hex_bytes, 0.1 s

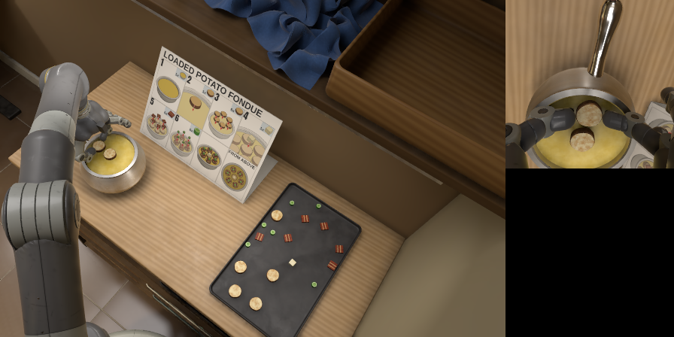R -365 1022 643, 2 100 5, 43 -5 90, 32, tips 0 -29 157, 30 100 173, 0 26 160, -30 101 173. Base. Camera 1923, 7 87 50, 100 -8 0

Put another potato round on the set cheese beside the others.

7D4801795800800800C9580080080080083B7DC80080080080084D7C9800800800
